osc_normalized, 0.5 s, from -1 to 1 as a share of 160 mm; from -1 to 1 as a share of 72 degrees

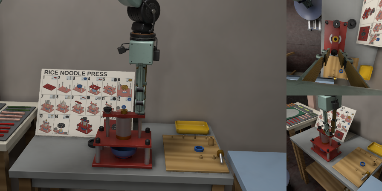R 709 176 982, 0 0 -100, 47 88 0, 39. Camera 194 -965 1406, 40 87 -30, 91 -41 3

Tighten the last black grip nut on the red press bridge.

[0.003, 0.000, -0.001, 0.002, -0.001, 0.603, 0.56]
